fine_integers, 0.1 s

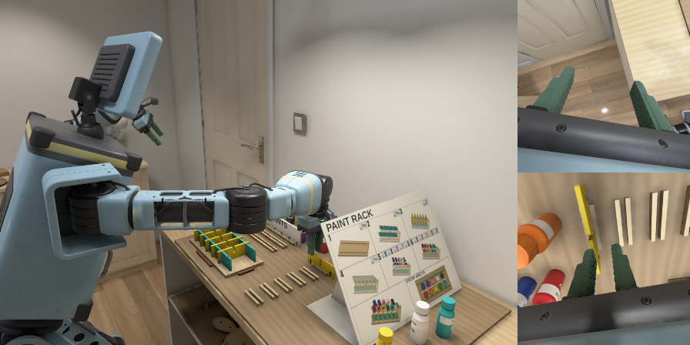R 642 -333 83, -1 0 -100, -100 -6 1, 20. L 414 396 339, 57 0 -82, -41 -86 -29, 70. Base. Camera -34 -1067 651, 52 80 -30, 84 -55 -1
64166,-33271,8331,22846,-21417,-127,2030,41413,39551,33885,-27541,7438,-8669,7015,0,0,0

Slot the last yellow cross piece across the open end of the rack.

65501,-34525,8136,22273,-22005,-58,2030,41403,39575,33856,-27544,7441,-8672,7014,-5,-8,0
